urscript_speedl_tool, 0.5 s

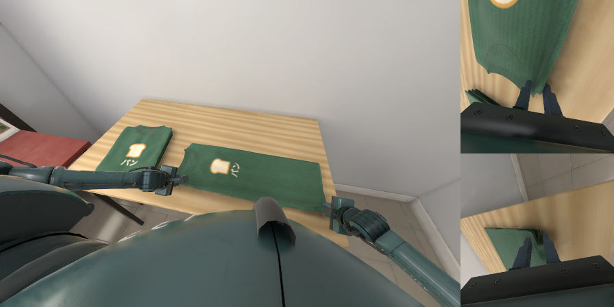R 374 597 218, 10 86 51, -18 52 -84, 24. L -239 602 350, 7 86 50, -18 51 -84, 24. Base. Head 12 50. Camera 627, 0 77 64, 100 0 0

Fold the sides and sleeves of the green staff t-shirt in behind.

speedl(in_tool([0.000, 0.019, -0.032, -0.05, -0.01, 0.00]), a=5) # right
rq_move(193) # right
speedl(in_tool([-0.001, 0.020, -0.031, -0.04, 0.01, 0.00]), a=5) # left
rq_move(195) # left
set_base([0.000, 0.000, 0.000])
set_head([0.00, 0.00])
